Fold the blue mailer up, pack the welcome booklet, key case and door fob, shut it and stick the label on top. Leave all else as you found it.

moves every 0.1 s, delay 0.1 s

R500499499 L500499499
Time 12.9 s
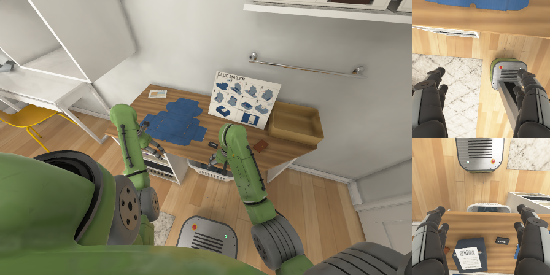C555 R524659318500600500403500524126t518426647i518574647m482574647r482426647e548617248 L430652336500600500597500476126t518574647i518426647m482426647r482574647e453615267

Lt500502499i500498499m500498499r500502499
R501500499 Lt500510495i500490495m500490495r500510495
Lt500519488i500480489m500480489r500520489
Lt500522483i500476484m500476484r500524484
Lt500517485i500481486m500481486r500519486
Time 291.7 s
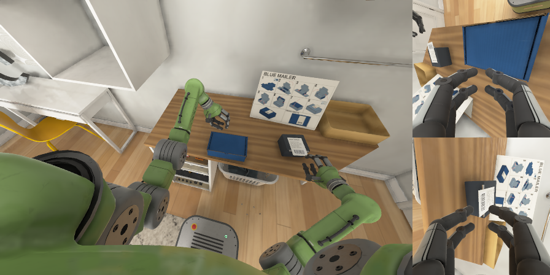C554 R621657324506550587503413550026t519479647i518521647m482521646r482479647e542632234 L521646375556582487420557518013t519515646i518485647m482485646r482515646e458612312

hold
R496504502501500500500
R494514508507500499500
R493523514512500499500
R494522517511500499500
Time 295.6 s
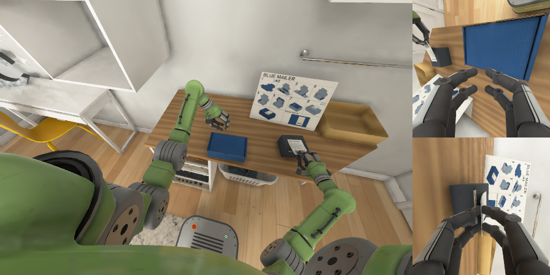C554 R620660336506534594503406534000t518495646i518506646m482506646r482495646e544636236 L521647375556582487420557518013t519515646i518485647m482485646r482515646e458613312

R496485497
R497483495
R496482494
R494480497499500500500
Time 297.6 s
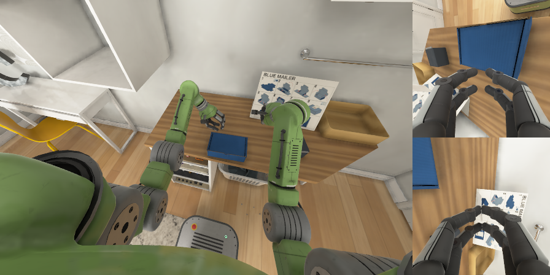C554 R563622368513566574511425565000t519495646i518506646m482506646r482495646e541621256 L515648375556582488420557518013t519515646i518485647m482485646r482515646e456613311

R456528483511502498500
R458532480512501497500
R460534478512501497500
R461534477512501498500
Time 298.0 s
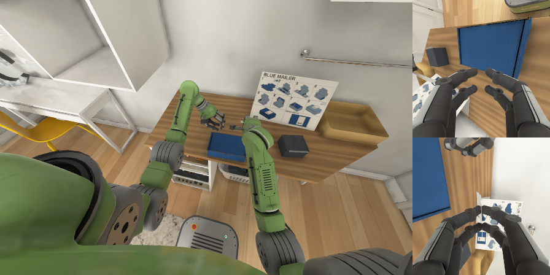C554 R545633361517552583510415551000t519495646i518506646m482506646r482495646e540631238 L516648375556582488420557518013t519515646i518485647m482485646r482515646e456613311

R461535477512501498500
R463533479512501497500
R475522487508500498500
hold
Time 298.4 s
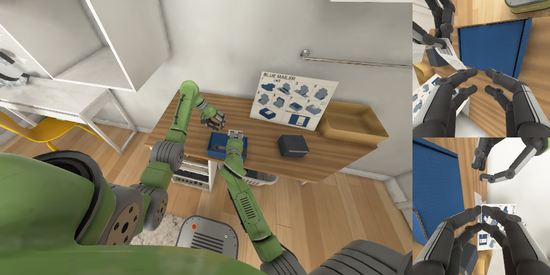C554 R530645351520536591508407535000t519495646i518506646m482506646r482495646e544637228 L516648375556582488420557518013t519515646i518485647m482485646r482515646e456613311

hold
hold
hold
hold
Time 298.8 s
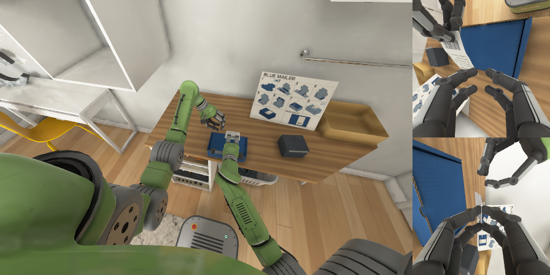C554 R530646351520534592508406534000t519495646i518506646m482506646r482495646e544637228 L516648375556582488420557518013t519515646i518485647m482485646r482515646e456613311

hold
R497503499
hold
hold
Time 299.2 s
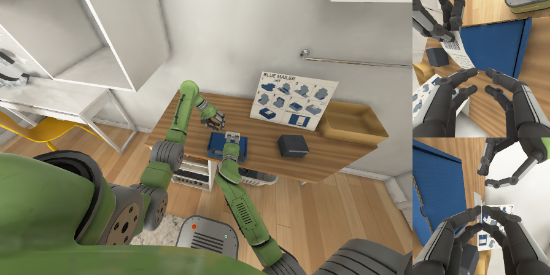C554 R530646351520535592508406534000t519495646i518506646m482506646r482495646e544637227 L516648375556582488420557518013t519515646i518485647m482485646r482515646e456613311

hold
R498512501
R498520502
R498523502
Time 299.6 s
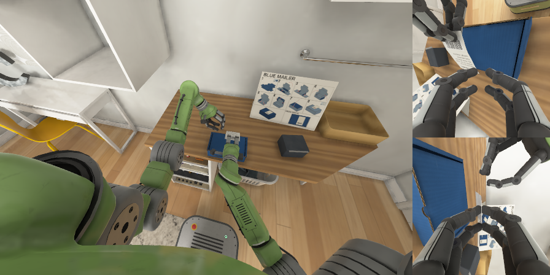C554 R530649351520535592508406534000t519495646i518506646m482506646r482495646e544638227 L516648375556582488420557518013t519515646i518485647m482485646r482515646e456613311

R498521501
R497519499
R497516498
R496514497
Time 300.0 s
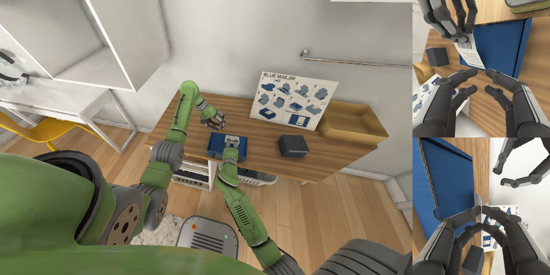C554 R530656351520535592508406534000t519495646i518506646m482506646r482495646e545639226 L516648375556582488420557518013t519515646i518485647m482485646r482515646e456613311

R496513497
R496511497
R497509497 L500502499500500499500
R497509497 L508506496
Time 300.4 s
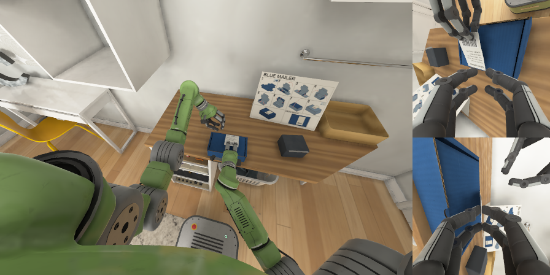C554 R530660349520535592508406534000t519495646i518506646m482506646r482495646e545640225 L516648375556582488420558518013t519515646i518485647m482485646r482515646e456613311

R497509498498500500500 L516510492500501498500
R497508500491500502500 L519511490501501497500
R498506501484500503500 L520512489501501497500
R498504502481500504500 L520512489500502497500
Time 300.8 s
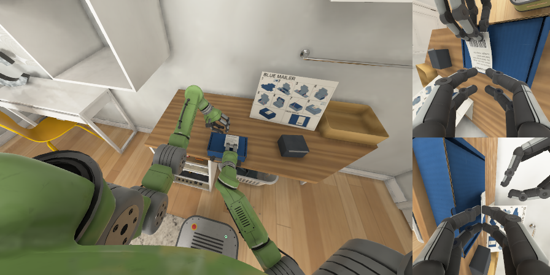C554 R530662349519545587510411544000t519495646i518506646m482506646r482495646e544638227 L524652371559580488423560519013t519515646i518485647m482485646r482515646e458617308

R497504503481500504500 L520512490500502497500
R497504503481500504500 L519512491500501497500
R498503503481499504500 L518513490500501497500
R497502502488499503500 L512517492
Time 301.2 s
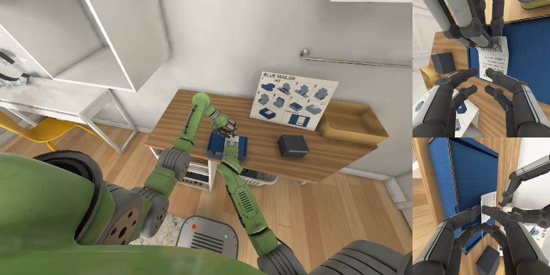C554 R530663349516568572515427567000t519495646i518506646m482506646r482495646e540634236 L534657367562577486426563521013t519515646i518485647m482485646r482515646e461620305

R497502500495500501500 L506521494500500498500
L501518497
L498514499
L497512500
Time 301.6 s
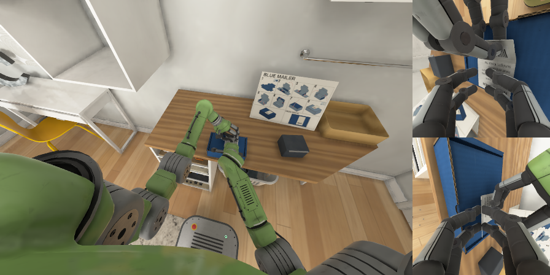C554 R530663349515571569515430569000t519495646i518506646m482506646r482495646e540633237 L536664366563576486427565521012t519513646i518485647m482485646r482515646e462623304

L498512500
L498511499t500503501
Lt500505502r500506502
R498501501 Lt499507503r500508503
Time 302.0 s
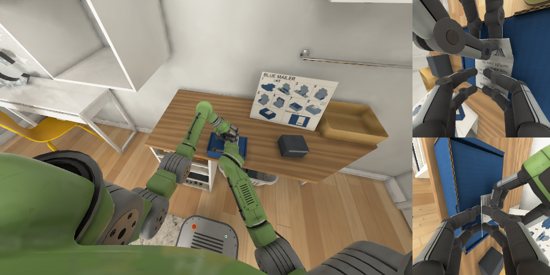C554 R530664350515571569515430569000t519495646i518506646m482506646r482495646e540633238 L536665367563577488426564522009t519510645i518485647m482485646r482509644e462624304

Lt499508503r500509504
Lt499509503r500510504
Lt499510504r500511504
Lt500510504r500512503
Lt500511504r500512503
Lt500512504r500512503
Lr500513503
Rt500510495i500483491m500484492r500515492 Lt500513504r500514503
Rt500504498i500493497m500493497r500506497
Rt500499500i500501500m500501500r500499500 Lt500514504r500514503
